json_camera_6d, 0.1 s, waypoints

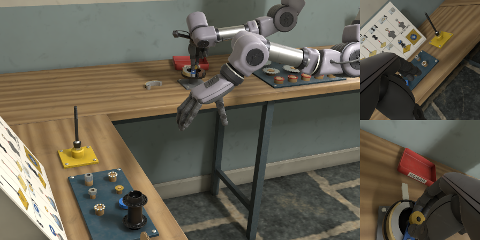R 55 -220 2017, -5 91 42, 15 -41 90, 20, tips 15 29 124, 22 63 125, 5 63 125, -11 40 62, -27 38 56. L 60 5 1316, -5 90 43, 99 -1 14, 96, tips 15 12 123, 26 -105 124, 5 -106 125, -16 -106 122, -40 -102 103. Base. Camera 1524, 5 -90 -43
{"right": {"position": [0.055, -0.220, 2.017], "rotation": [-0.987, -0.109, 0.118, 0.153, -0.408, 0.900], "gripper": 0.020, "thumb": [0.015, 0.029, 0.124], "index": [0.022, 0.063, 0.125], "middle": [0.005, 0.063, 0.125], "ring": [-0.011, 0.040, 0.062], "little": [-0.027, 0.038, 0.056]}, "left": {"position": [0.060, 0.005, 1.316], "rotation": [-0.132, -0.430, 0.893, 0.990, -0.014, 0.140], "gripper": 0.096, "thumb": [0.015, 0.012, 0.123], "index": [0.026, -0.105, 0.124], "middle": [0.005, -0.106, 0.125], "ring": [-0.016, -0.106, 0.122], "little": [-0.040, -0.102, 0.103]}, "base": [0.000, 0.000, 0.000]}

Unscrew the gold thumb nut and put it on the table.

{"right": {"position": [0.057, -0.220, 2.017], "rotation": [-0.946, 0.097, -0.308, -0.320, -0.419, 0.850], "gripper": 0.005, "thumb": [0.019, 0.062, 0.110], "index": [0.021, 0.045, 0.119], "middle": [0.005, 0.049, 0.118], "ring": [-0.011, 0.040, 0.059], "little": [-0.027, 0.038, 0.055]}, "left": {"position": [0.061, 0.005, 1.316], "rotation": [-0.132, -0.430, 0.893, 0.990, -0.014, 0.140], "gripper": 0.096, "thumb": [0.015, 0.012, 0.123], "index": [0.026, -0.105, 0.124], "middle": [0.005, -0.106, 0.125], "ring": [-0.016, -0.106, 0.122], "little": [-0.040, -0.102, 0.103]}, "base": [0.000, 0.000, 0.000]}
